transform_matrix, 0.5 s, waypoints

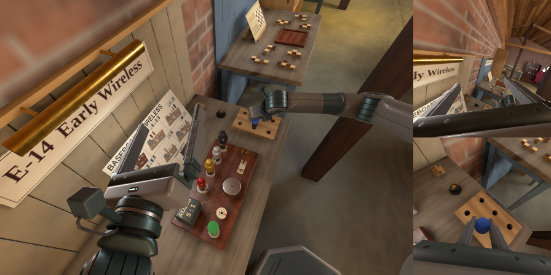R 652 -441 84, 39 -32 -86, -64 -77 0, 36. L 632 35 517, 54 -84 -7, -76 -52 40, 128. Base. Camera 405 170 800, 41 -43 -81, -78 -62 -7
right matrix: 0.667 -0.635 0.389 0.652 -0.549 -0.772 -0.319 -0.441 0.503 0.000 -0.864 0.084; gripper: 0.036
left matrix: 0.376 -0.756 0.535 0.632 0.162 -0.515 -0.842 0.035 0.912 0.403 -0.072 0.517; gripper: 0.128
base: 0.000 0.000 0.000

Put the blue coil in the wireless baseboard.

right matrix: 0.816 -0.339 0.468 0.639 -0.293 -0.941 -0.171 -0.381 0.498 0.002 -0.867 0.131; gripper: 0.026
left matrix: 0.376 -0.756 0.535 0.632 0.162 -0.515 -0.842 0.035 0.912 0.403 -0.071 0.517
